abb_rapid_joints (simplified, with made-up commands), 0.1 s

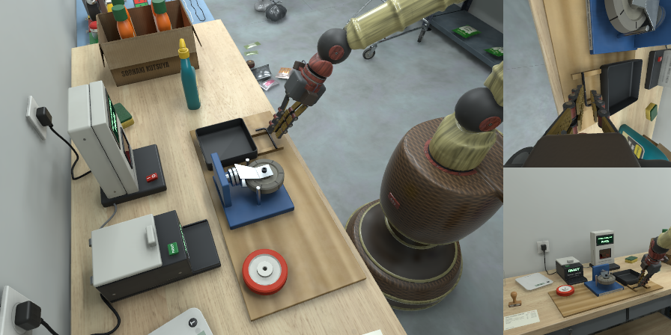R joints 18 -18 45 92 11 30 -112, 602 -163 61, 50 -7 -86, 86 -6 51, 14. Torso joints 48. Camera 890 508 754, -19 -61 -77, -94 33 -3
MoveAbsJ [18.5,-17.6,45.2,92.1,10.5,30.4,-111.5], v10, fine, tool0;
g_MoveTo 14.0;
Set_torso [48.0];

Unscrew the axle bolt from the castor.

MoveAbsJ [16.4,-15.5,41.2,90.3,6.3,35.9,-86.9], v200, fine, tool0;
g_MoveTo 23.0;
